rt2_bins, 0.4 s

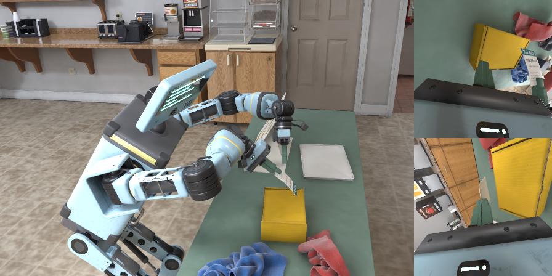R 593 -53 229, 78 -1 -62, -62 0 -78, 0. L 620 120 187, 6 -43 -90, 1 -90 43, 0. Base. Camera 608 -1392 952, -18 90 -40, 98 17 -5

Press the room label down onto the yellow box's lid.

0 131 128 107 128 128 128 255 128 127 128 128 128 128 255 128 128 128
